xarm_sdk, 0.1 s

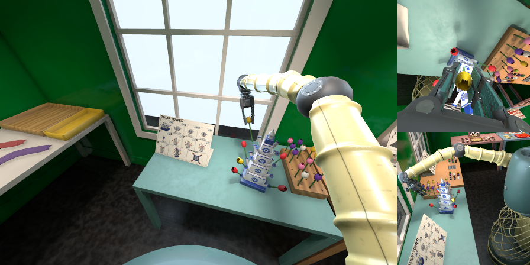R 917 -79 323, -35 -29 -89, 10 -96 28, 27. Base. Camera 134 24 793, 76 21 -61, 27 -96 0
arm.set_servo_cartesian([916.6, -78.6, 323.3, 162.6, 21.4, -0.8])
arm.set_gripper_position(208)
base.move(0.0, 0.0, 0.0)

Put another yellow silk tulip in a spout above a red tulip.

arm.set_servo_cartesian([902.0, -68.3, 297.0, 162.8, 21.0, -0.8])
arm.set_gripper_position(188)
base.move(0.1, 0.0, 0.0)
